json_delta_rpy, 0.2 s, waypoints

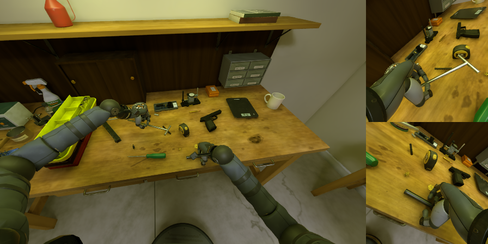R 474 -67 -4, -3 13 -99, 98 20 -1, 18, tips 17 24 106, 17 70 108, 6 43 73, -9 40 65, -21 39 59. L 594 224 94, -8 -25 -96, -96 29 0, 0, tips 18 -35 106, 19 -54 108, 7 -45 63, -10 -43 56, -22 -41 51. Head 3 46. Camera 129 5 615, 69 4 -72, 5 -100 0

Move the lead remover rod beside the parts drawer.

{"right": {"position": {"x": 1.3, "y": -3.9, "z": 32.5}, "rotation": {"roll": -0.2, "pitch": 0.2, "yaw": -0.5}, "grip": 0.17, "thumb": {"thumb_x": 0.1, "thumb_y": 1.7, "thumb_z": 0.2}, "index": {"index_x": 0.4, "index_y": -1.3, "index_z": -0.6}, "middle": {"middle_x": 0.2, "middle_y": 0.6, "middle_z": 3.4}, "ring": {"ring_x": 0.0, "ring_y": 0.0, "ring_z": 1.6}, "little": {"little_x": 0.1, "little_y": 0.2, "little_z": 0.3}}, "left": {"position": {"x": 0.7, "y": 0.0, "z": -0.3}, "rotation": {"roll": 0.2, "pitch": -0.1, "yaw": -0.5}, "thumb": {"thumb_x": 0.1, "thumb_y": -5.9, "thumb_z": -3.0}, "index": {"index_x": 1.0, "index_y": 6.9, "index_z": -4.0}, "middle": {"middle_x": 0.0, "middle_y": 0.0, "middle_z": -0.1}, "ring": {"ring_x": -0.1, "ring_y": -0.2, "ring_z": 0.8}, "little": {"little_x": 1.1, "little_y": 0.8, "little_z": 0.2}}}
